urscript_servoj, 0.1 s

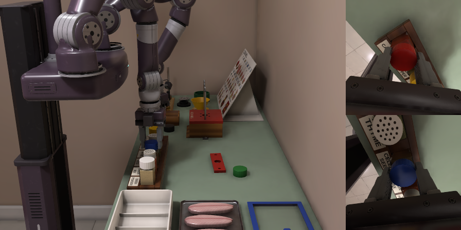R joints -52 29 67 84 109 0 39, 222 17 102, 0 -1 -100, 99 -11 0, 46. L joints 16 52 38 122 0 -32 -148, 224 235 103, 0 0 -100, 74 -68 0, 46. Torso joints 887. Base. Camera 356 -1360 649, -4 95 -31, 100 3 -3
servoj([-0.9050, 0.5069, 1.1719, 1.4716, 1.9050, -0.0023, 0.6797]) # right
rq_move(129) # right
servoj([0.2716, 0.8989, 0.6611, 2.1360, -0.0029, -0.5529, -2.5830]) # left
rq_move(130) # left
set_torso([0.887])
set_base([0.000, 0.000, 0.0000])

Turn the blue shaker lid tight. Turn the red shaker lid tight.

servoj([-0.9025, 0.5083, 1.1692, 1.4710, 1.9093, -0.0010, 0.6852]) # right
rq_move(141) # right
servoj([0.2722, 0.9004, 0.6611, 2.1343, -0.0055, -0.5528, -2.5931]) # left
rq_move(139) # left
set_base([0.000, 0.000, -0.0003])
